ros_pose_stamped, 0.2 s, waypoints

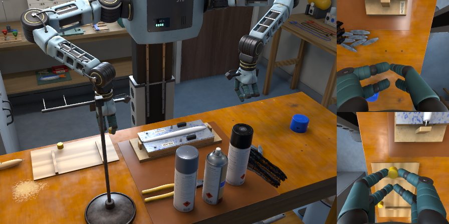R 356 -337 83, 0 -1 -100, 100 0 0, 16, tips 19 -16 131, 19 17 131, -19 8 128, -19 -7 128. L 401 197 130, 0 0 -100, -100 0 0, 0, tips 1 0 132, 19 -13 106, -19 -13 105, -19 13 106. Base. Camera 1375 -523 824, -77 32 -55, 37 93 2
right_pose: {position: {x: 0.3562, y: -0.3373, z: 0.0835}, orientation: {x: 0.705, y: 0.709, z: -0.003, w: 0.001}}
right_gripper: {position: 0.0164}
right_thumb: {thumb_x: 0.0186, thumb_y: -0.0156, thumb_z: 0.1306}
right_index: {index_x: 0.0186, index_y: 0.0170, index_z: 0.1310}
right_middle: {middle_x: -0.0186, middle_y: 0.0079, middle_z: 0.1280}
right_ring: {ring_x: -0.0186, ring_y: -0.0072, ring_z: 0.1278}
left_pose: {position: {x: 0.4013, y: 0.1971, z: 0.1299}, orientation: {x: -0.708, y: 0.706, z: 0.001, w: 0.001}}
left_gripper: {position: 0.0000}
left_thumb: {thumb_x: 0.0011, thumb_y: -0.0002, thumb_z: 0.1323}
left_index: {index_x: 0.0186, index_y: -0.0130, index_z: 0.1058}
left_middle: {middle_x: -0.0186, middle_y: -0.0128, middle_z: 0.1055}
left_ring: {ring_x: -0.0186, ring_y: 0.0125, ring_z: 0.1056}
base: {forward: 0.0000, left: 0.0000, turn_left: 0.000}

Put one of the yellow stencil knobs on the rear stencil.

right_pose: {position: {x: 0.3842, y: -0.2776, z: 0.0858}, orientation: {x: 0.705, y: 0.709, z: -0.001, w: 0.001}}
right_gripper: {position: 0.0014}
right_thumb: {thumb_x: 0.0186, thumb_y: -0.0082, thumb_z: 0.1282}
right_index: {index_x: 0.0186, index_y: 0.0067, index_z: 0.1273}
right_middle: {middle_x: -0.0186, middle_y: 0.0068, middle_z: 0.1280}
right_ring: {ring_x: -0.0186, ring_y: -0.0060, ring_z: 0.1274}
left_pose: {position: {x: 0.4011, y: 0.1972, z: 0.1300}, orientation: {x: -0.708, y: 0.706, z: 0.000, w: 0.001}}
left_thumb: {thumb_x: 0.0009, thumb_y: -0.0007, thumb_z: 0.1321}
left_index: {index_x: 0.0186, index_y: -0.0128, index_z: 0.1056}
left_middle: {middle_x: -0.0186, middle_y: -0.0128, middle_z: 0.1061}
left_ring: {ring_x: -0.0186, ring_y: 0.0125, ring_z: 0.1059}
base: {forward: -0.0001, left: -0.0001, turn_left: 0.000}
